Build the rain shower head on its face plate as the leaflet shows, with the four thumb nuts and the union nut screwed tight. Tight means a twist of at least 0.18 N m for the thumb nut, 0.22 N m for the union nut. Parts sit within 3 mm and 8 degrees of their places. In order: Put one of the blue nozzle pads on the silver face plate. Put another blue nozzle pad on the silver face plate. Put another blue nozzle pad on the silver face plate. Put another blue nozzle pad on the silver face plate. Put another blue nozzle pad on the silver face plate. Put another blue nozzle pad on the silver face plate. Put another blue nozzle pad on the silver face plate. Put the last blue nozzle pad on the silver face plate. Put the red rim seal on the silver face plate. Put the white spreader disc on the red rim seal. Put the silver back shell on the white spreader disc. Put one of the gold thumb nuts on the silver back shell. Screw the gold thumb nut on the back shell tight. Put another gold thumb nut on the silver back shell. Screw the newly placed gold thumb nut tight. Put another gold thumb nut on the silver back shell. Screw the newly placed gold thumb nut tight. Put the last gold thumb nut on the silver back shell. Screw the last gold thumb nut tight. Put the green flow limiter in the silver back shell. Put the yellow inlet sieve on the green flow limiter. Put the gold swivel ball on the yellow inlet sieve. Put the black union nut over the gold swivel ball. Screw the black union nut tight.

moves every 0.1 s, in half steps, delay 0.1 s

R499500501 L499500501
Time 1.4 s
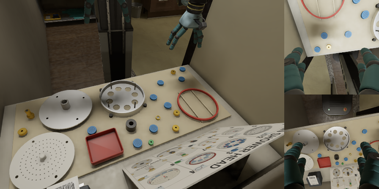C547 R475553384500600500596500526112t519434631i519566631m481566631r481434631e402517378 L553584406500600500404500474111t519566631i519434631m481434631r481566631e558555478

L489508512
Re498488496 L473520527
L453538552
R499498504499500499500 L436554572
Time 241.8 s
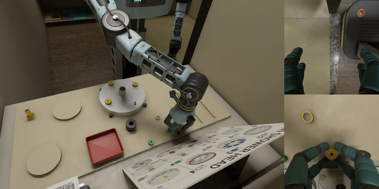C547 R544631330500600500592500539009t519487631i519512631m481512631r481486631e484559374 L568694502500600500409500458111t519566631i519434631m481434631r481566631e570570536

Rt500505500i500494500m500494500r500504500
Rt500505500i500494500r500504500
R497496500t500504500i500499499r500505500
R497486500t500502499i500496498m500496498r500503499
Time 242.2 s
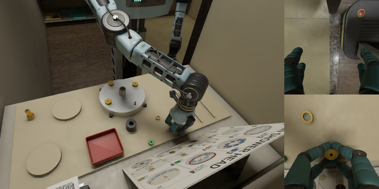C547 R544632330500600500592500539000t519493631i519508632m481506632r481490631e484559374 L568694502500600500409500458111t519566631i519434631m481434631r481566631e570570536

R497474500t500505497i500491495m500491495r500507496
R499466501t500508496i500486494m500487494r500511495e486482485
R495462503501496499500t500506498i500489496m500490496r500509497
R485454511501480499500r500508497
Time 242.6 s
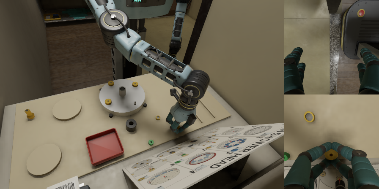C547 R544628330500600500592500539000t519494631i519506631m481505631r481492630e482558372 L568694502500600500409500458111t519566631i519434631m481434631r481566631e570570536

R471448520500458500500
R458458532500430500500t500507497i500489495m500490495r500509496
R444474542500408500500r500510496
R436486550501392501500
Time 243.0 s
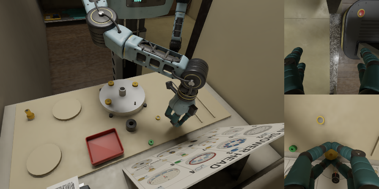C547 R541620333500600500582500558000t519494631i519506631m481504631r481492631e473555367 L568694502500600500409500458111t519566631i519434631m481434631r481566631e570570537

R431490554501384501500
R428492557501382501500e414492485
R428492557501380501500e416486489
R428492557501380501500
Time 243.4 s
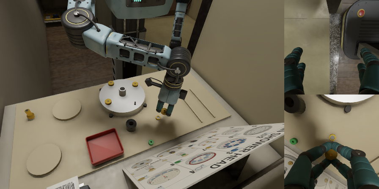C547 R530618341500600499529501596000t519494631i519506631m481504631r481492631e457555364 L568694502500600500409500458111t519566631i519434631m481434631r481566631e570570537

R430492558501378501500
R430494558501378501500
R431496556501380501500
R435500552501390501500
